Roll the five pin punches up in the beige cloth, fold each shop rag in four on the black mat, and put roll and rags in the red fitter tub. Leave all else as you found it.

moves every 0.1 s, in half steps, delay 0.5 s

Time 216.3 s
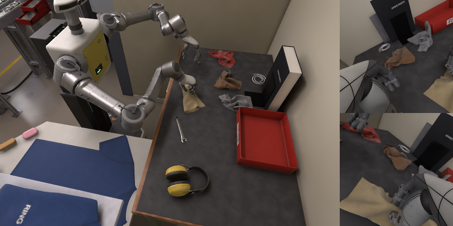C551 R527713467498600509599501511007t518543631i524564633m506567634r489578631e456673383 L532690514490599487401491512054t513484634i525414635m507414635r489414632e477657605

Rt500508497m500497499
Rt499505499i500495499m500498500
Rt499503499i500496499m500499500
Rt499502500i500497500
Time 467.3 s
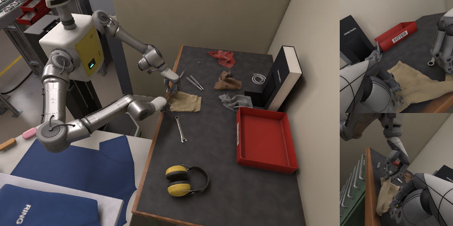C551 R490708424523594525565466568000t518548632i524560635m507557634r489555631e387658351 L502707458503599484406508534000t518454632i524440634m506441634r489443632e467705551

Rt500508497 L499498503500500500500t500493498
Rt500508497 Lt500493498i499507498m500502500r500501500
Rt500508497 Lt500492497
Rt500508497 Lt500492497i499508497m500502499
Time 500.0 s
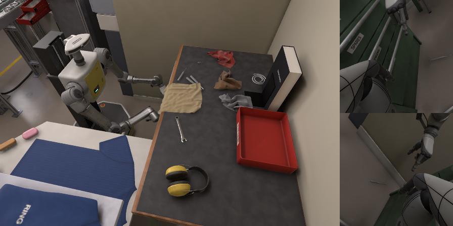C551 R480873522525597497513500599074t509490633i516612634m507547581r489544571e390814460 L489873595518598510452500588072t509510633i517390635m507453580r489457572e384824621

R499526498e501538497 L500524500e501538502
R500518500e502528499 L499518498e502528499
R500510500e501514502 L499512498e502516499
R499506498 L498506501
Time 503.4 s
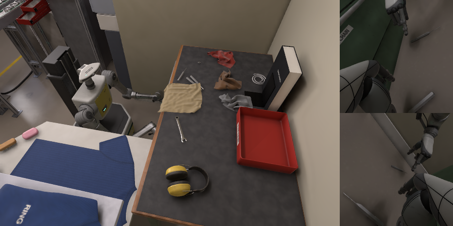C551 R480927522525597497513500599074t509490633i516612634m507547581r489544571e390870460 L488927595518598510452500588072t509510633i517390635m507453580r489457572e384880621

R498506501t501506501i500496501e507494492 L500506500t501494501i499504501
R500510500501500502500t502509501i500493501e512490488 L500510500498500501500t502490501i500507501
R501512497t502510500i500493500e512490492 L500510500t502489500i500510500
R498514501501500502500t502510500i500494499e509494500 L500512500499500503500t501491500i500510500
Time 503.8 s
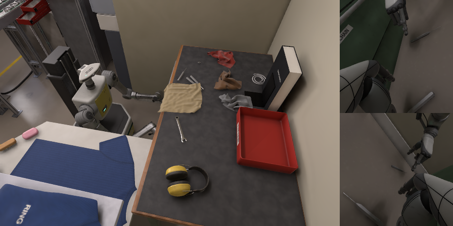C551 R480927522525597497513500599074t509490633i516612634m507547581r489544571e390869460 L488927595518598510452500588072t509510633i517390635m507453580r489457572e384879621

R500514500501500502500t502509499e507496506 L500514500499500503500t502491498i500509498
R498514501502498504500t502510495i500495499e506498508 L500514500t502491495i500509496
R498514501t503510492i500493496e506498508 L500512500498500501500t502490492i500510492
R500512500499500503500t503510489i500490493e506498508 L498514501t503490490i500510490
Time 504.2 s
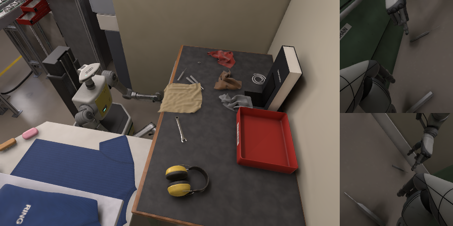C551 R480929522524597497513500599060t510499634i516602637m507547581r489544571e392868458 L488929595517598509452500588058t510500634i516398636m507453580r489457572e384879621

R500514500t502510492i499490490 L500514500499500503500t502490493i500510492
R498514501501500502500t502510496i500491491 L500514500t502490496i501509496
R498514501502500504500t501508499i500491495 L500512500i501510499
R500512500i501490498 L500512500498500501500i501506499
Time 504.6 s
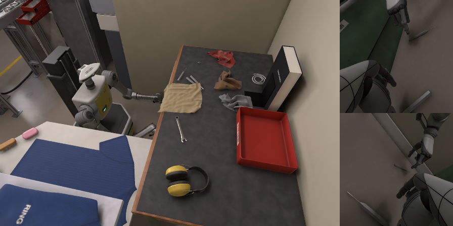C551 R480933522522597498512500599042t513512630i517594635m507547581r489544571e393867459 L488933594516598508452500588040t513488630i516411632m507453580r489457572e385879620

R500512500501500502500i501489500 L500512500499498503500t501497500i501506500
R500514500501500502500t500502500i500495500 L500512500499498503500t501497500
R500514500499500503500t500503500i500496500 L500512500t501495500
R498512501499500503500i500498500 L500514500498500501500t500498500
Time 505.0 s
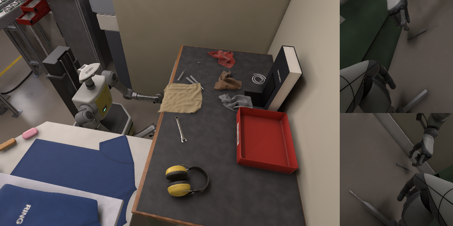C551 R479936522520598498512500599024t515524622i516582624m507547581r489544571e394867461 L488936595514599508452500588022t515476623i517423624m507453580r489457572e386879620

R498512501501500502500t500501499i500498499 L500512500499500503500t500497499i500504499m500500499r500500499
R500514500502500504500t500504499i501494498m500500498r500500499 L500512500499500503500t500498500i500501500m500501500r500499500
R500514500t500503500i500499500m500500499r501500500 L500514500
R498514501501500502500t500503500i500497500r500500499 L500514500498500501500m500500501
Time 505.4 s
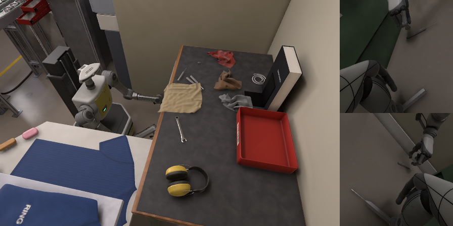C551 R479940522518598498512500599017t516527622i517573624m507547580r489544571e395866462 L488940595512599507451500587015t516472622i518429624m507453580r489457572e387879619

R498512501501500502500t500500501i500502501m500500501r500500501 L500512500i500499500
R500510500499500503500i500501500 L500508500499500503500r500501500
R500506500 L500506500
L500502500
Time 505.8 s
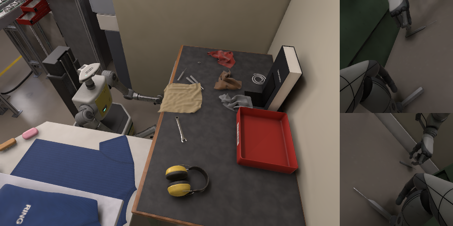C551 R479943522516599498512500599011t516530622i518569623m507547579r489544571e396866464 L488943594511599506451500587011t516470622i518430624m507453580r489456571e388879619

hold
R500498500
hold
hold
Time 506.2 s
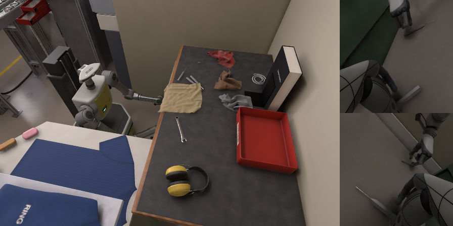C551 R479946522514599498512501599012t516530623i518571624m507547580r489544572e397865466 L488946594509599505451500587012t516469622i518429624m507453581r489457572e389879618

hold
hold
hold
R501498502
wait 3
R497504499 L500502500
R497510499 L499508498
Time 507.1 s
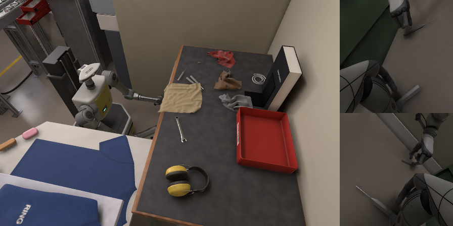C551 R479946522514599498512501599012t516530623i518571624m507547580r489544572e397865467 L488946594509599505451500587012t516469622i518429624m507453581r489457572e389879618

R500516500 L497516499
R500518500 L497518499
R500516500 L499516498
R499512498 L499512498
hold
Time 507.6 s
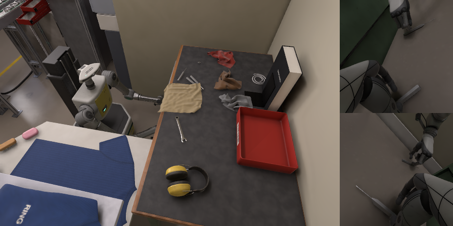C551 R479947522514599498512501599012t516530623i518571624m507547580r489544572e397865467 L488947594509599505451500587012t516469622i518429624m507453581r489457572e390879618

hold
hold
hold
hold
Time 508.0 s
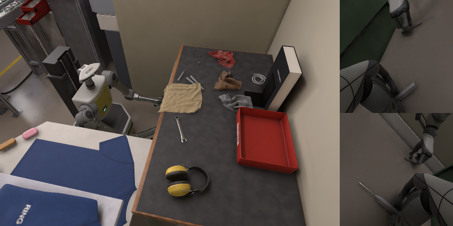C551 R479951522514599498512500599012t516530623i518571624m507547580r489544572e399864470 L488951594509599505451500587012t516469622i518429624m507453581r489457572e390879617

R498500501 L500500500
hold
R500500500
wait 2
R500500500 L500500500
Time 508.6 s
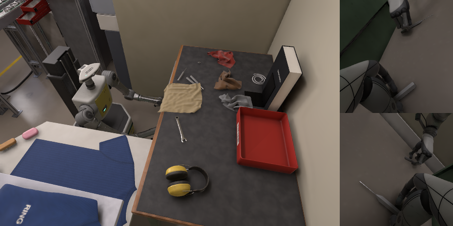C551 R479951522514599498512501599012t516530623i518571624m507547580r489544572e399864470 L488951594509599505451500587012t516469622i518429624m507453581r489457572e390879617

hold
hold
hold
Rt501504500i500497501 Lt501496500i500503500
Rt501506500i500496501 Lt501495500i500505500
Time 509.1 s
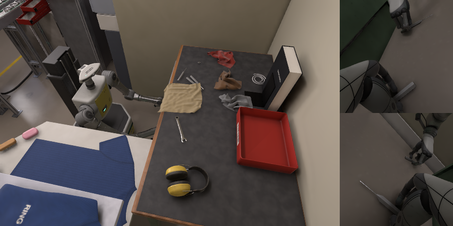C551 R479952522514599498512500599012t516530623i518571623m507547580r489544572e399864471 L488951594509599505451500587012t516469622i518429624m507453581r489457572e390879617

Lt501495500
Rt501506500i500495500 Lt501495500i501505500
Rt501506500i501494500 Lt501495500i501505500
R499500498t500501500 Lt501495500i501505500
Ri501494500 Lt500498500i500505500
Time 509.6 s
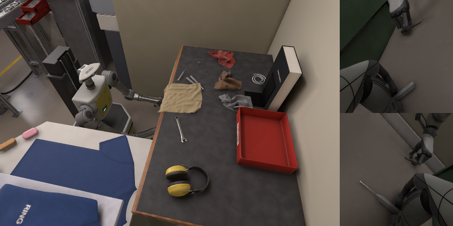C551 R479951523514599498512500599009t517533623i518569624m507547580r489544572e399864471 L488952594509599505451500587008t517467622i518431624m507453581r489457572e390879617

Rt500503499i500498499 L498498501t500497499i500502499m500500499
Rt501507498i501496498m500500499r500500498 Lt501494497i501505497m500500497r500499498
Rt501508498i501496497m500500497r500500497 Lt501494498m500500496r500500497
Rr500500497 L500500500t501494498i501506498r500500497
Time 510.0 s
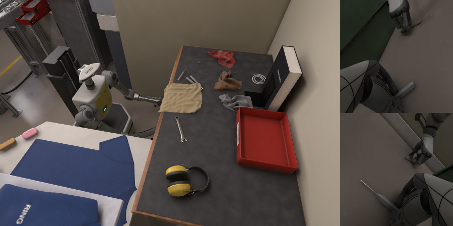C551 R479951523514599498512500599001t518538623i519565624m507547580r489544572e399864471 L488951594509599505451501587001t518461623i519436624m507453581r489457572e390879617

Rt500505499i500495498m500500497r500500497 Lm500500497r500500497
Rm500500497r500500497 Lm500500497r500500497
Rm500500497r500500497 Lm500500497
Lr500499498
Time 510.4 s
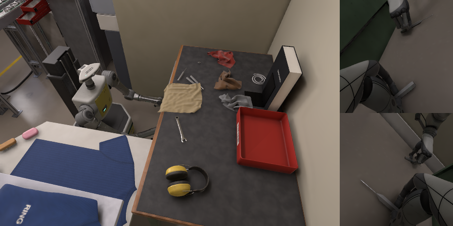C551 R479951522514599498512500599000t518540622i519564624m507547579r489544570e399864471 L488951594509599505451500587000t518461622i519437623m507453578r489456570e390879617

Rt500505498m500501498r500501498
hold
R498498501 L500498500
R498494501 L500494500
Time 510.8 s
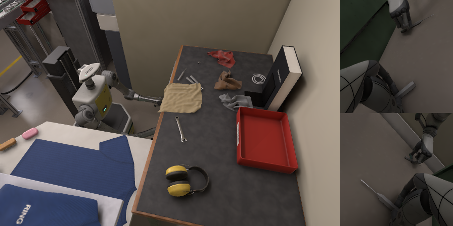C551 R479951522514599498512501599000t518540623i519564623m507547574r489544565e399864471 L488951594509599505451500587000t518461622i519438624m507453573r489456565e390879617

R500490500 L500490500
R500486500 L500486500
R500482500t500506498i501495498m500500499r500501499 L500482500t501493498i501506497m500499498r500499498
R500482500t500507498i501494498m500500498r500501498 L500480500t501492498i501507497m500499497
R499482498t500506498i501495498m500500497 L500480500t501491497i501508496r500499497
R500482500t500507497i501494497m500500497r500501498 L500482500t501491496m500500497r500499497
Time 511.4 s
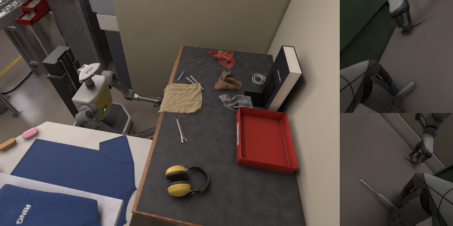C551 R479951522514599498512501599000t518540622i519563623m507548573r489545564e398864470 L488951594509599505451500587000t518460622i519438624m507453573r489455565e390879617

R500482500t500508497i501493497r500501498 L503482501
R500482500t500508497m500501498 L501482502
R500482500t500508497i501492497 L500480500
R500482500t500508497 L500482500t501491497m500499499
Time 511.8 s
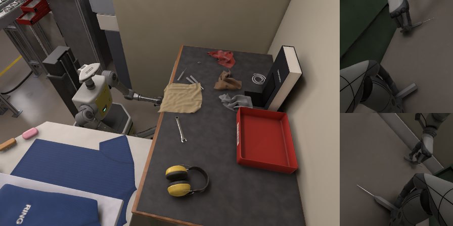C551 R479948522514599498512501599000t518541623i519563624m507548571r489546563e398865468 L488948594509599505451500587000t518460623i519438624m507452571r489455563e389879618

R500484500t500508497r500500499 L500484500
R500486500t500509496 L500486500
Rt500509496
Rt500509496 L499496498
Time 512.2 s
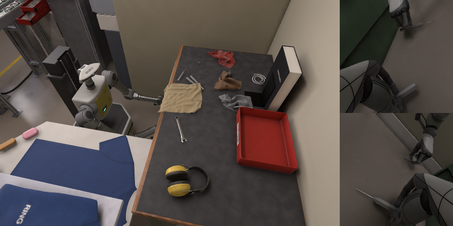C551 R479945522514599498512501599000t518541623i519563624m507548568r489547561e397865466 L488944594509599505451500587000t518460623i519438624m507452569r489454561e389879619

R500496500t500509496
Rt500509496 Lt501491496
Rt500509496 Lt501491496
Rt500509496 Lt501491496
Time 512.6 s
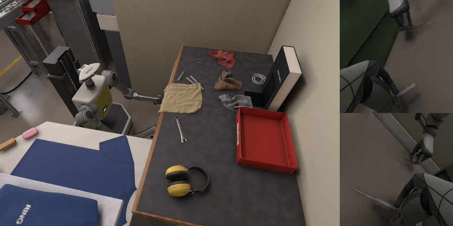C551 R479942522514599498512501599000t518541623i519563624m507549568r489547560e397865465 L488942594509599505451500587000t518460623i519438624m507451568r489454561e388878620

Rt500509496 Lt500491496
Rt500509496 Lt500491496
Rt500509496 Lt500491496
R498500501t500509496 Lt500491496
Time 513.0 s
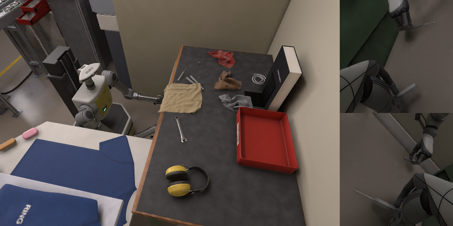C551 R479942522514599498512501599000t518541623i519563624m507549568r489547560e397865464 L488942594509599505451500587000t518460623i519438624m507451568r489454561e388879620

R498504501t499509496 Lt500491496
R500510500t499509496 Lt500491496
R500516500t499509496 Lt500491496
R499518498t499509496 Lt500491496
R499518498t499509496 Lt500491496
R500520500t499509496 Lt500491496
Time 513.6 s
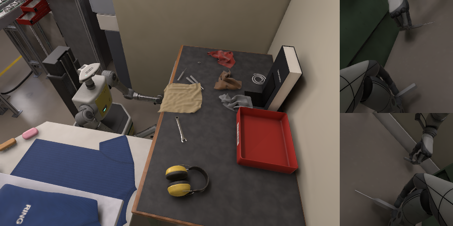C551 R479942522514599498512501599000t518541623i519563624m507549568r489547560e397865465 L488942594509599505451500587000t518460623i519438624m507451568r489454561e388879620

R498520501t499509497i501493497 Lt500491496
R498516501t499509497 Lt500491496
R500512500t499509497 Lt500491496
R500506500t499509496 Lt500491496
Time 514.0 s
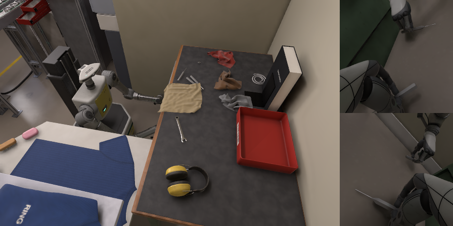C551 R479946522514599498512501599000t518541623i519563624m507549568r489547560e397865467 L488942594509599505451500587000t518460623i519438624m507451568r489454561e388879620

Rt499509496 Lt500491496
Rt499509496 Lt500491496
Rt499509496 Lt500491496
Rt499509496 Lt500491496
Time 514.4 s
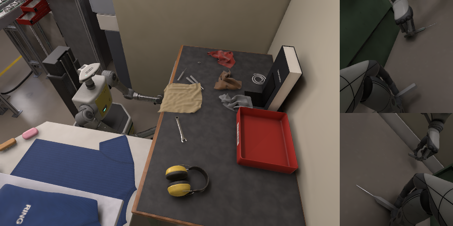C551 R479950522514599498512500599000t518541623i519563624m507549568r489547560e399864470 L488942594509599505451500587000t518460623i519438624m507451568r489454561e388879620

R500500500t500504498i501496498 Lt500491496
Rt500500501i500499500 Lt500491496
Rt500499500i500501500 Lt500491496
Lt500491496
Rt500499499i500502500 Lt500491496
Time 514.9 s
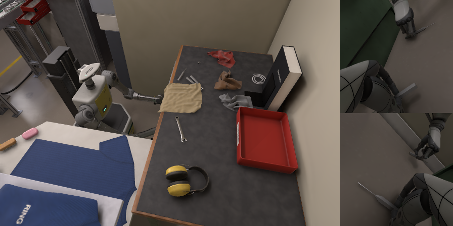C551 R479951522514599498512501599000t518541623i519563624m507549568r489547560e399864470 L488942594509599505451500587000t518460623i519438624m507451568r489454561e388879620

Rt500499500i500502500 Lt500491496
Rt499494500i499506500m500500501r500500501 Lt500491496
Rt499493500i499506500m500499505r500498505 Lt500491496
Rt499495500i499503500m500499506r500497507 Lt500491496
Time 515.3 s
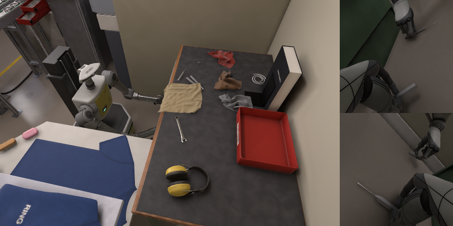C551 R479951522514599498512501599000t518540623i519564624m507549568r489547560e399864470 L488942594509599505451500587000t518460623i519438624m507451568r489454561e388879620

Rt500499500i500499500m500500506r500497507 Lt500491496
Rm500500506r500499506 Lt500491497
Rm500499506r500500504 Lt500491497
Ri500499500r500500503 Lt500491496
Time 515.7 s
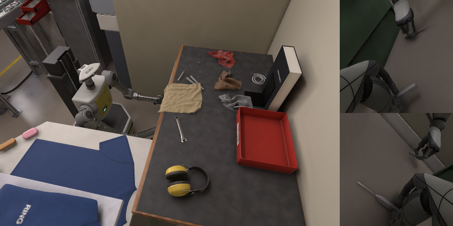C551 R479951522514599498512501599007t517535623i518569624m507549569r489546561e399864470 L488942594509599505451500587000t518460623i519438624m507451568r489454561e388879620

Rm500500502 Lt500491496
Rm500500501 Lt500491496
Lt500491496
Lt500491496
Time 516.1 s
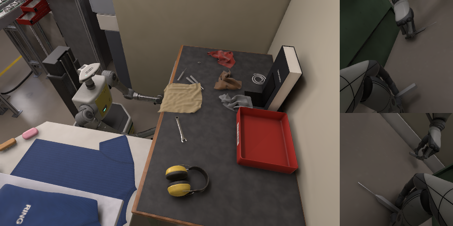C551 R479951522514599498512501599008t517534623i518568624m507548577r489543570e399864470 L488942594509599505451500587000t518460623i519438624m507451568r489454561e388879620

R497498499500496500500 Lt500491496
R496500500503492501500 Lt500491496
R495500502503494501500 Lt500491496
R496500502500496500500 Lt499491496
Lt499491496
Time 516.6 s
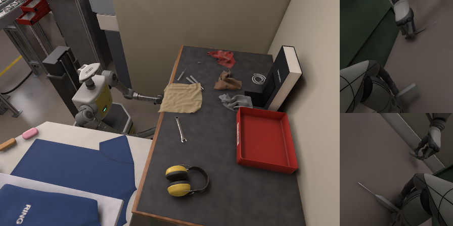C551 R479951522514599498512501599007t517534623i518568624m507547580r489543571e399864470 L488942594509599505451500587000t518460623i519438624m507451568r489454561e388879620

Lt499491496
Lt499491496
Lt499491496
Lt499491496
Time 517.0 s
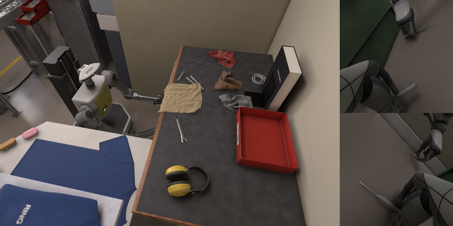C551 R479952523514599499508500600007t517534623i518567624m507547580r489543571e400863471 L488942594509599505451500587000t518460623i519438624m507451568r489454561e388879620

Rt501504500i501497500 Lt499491496
Rt501506500i501495500 Lt499491496
Lt499491496
R499500498t501506500i500495500 Lt499491496
Rt500502499i500499499 Lt499491496
Rt500504498i500496498m500500499r500500499 Lt499491496
Rt501505498i501495498m500500497r500500497 Lt499491496
Rt500505498 Lt499491496
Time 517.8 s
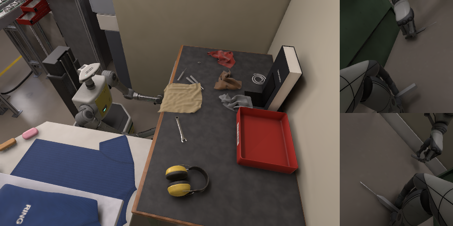C551 R479952523514599499507500600002t517538623i519565624m507547580r489543571e400863471 L488942594509599505451500587000t518460623i519438624m507451568r489454561e388879620

Rm500500496r500500497 Lt499491496
Rt500504498m500500497r500501497 Lt499491496
Rt500504499m500500497 Lt499491496
R499502498t500504499r500501498 Lt499491496
Lt499491496
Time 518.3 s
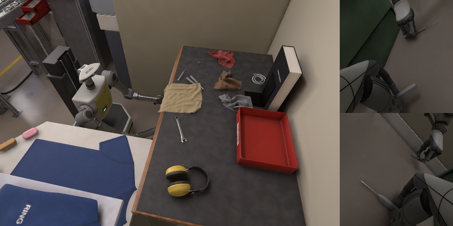C551 R479952523514599499507500600000t518540622i519564623m507547577r489543569e400863471 L488942594509599505451500587000t518460623i519438624m507451568r489454561e388879620

R497500499 Lt499491496
Lt499491496
Lt499491496
Lt499491496
Lt499491496
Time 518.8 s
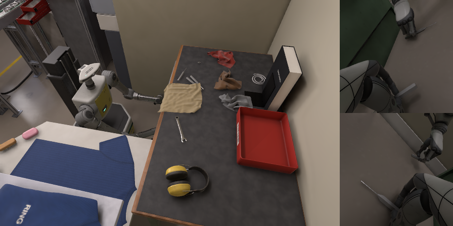C551 R479952523514599499507500600000t518540622i519564623m507547574r489544565e400863471 L488942594509599505451500587000t518460623i519438624m507451568r489454561e388879620

Lt499491496
Lt499491496
Lt499491496
R500496500 Lt499491496
Lt499491496
R500492500 Lt499491496
R499486498 Lt499491496
R499482498t500505498i501495497m500501499r500501499 Lt499491496
R500482500t500506498i501494497m500501498r500501498 Lt499491496
